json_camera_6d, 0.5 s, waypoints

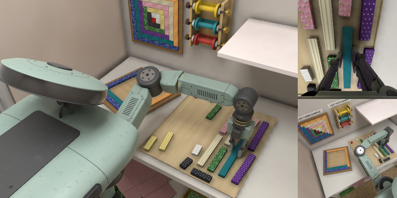R 342 194 1170, 6 77 63, 81 33 -48, 24. Base. Camera 939, -6 -77 -63
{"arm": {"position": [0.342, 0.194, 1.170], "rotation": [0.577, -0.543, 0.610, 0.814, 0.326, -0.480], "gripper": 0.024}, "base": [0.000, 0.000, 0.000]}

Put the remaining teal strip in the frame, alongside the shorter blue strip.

{"arm": {"position": [0.317, 0.152, 1.170], "rotation": [0.578, -0.543, 0.610, 0.814, 0.327, -0.480], "gripper": 0.014}, "base": [0.000, 0.000, 0.000]}
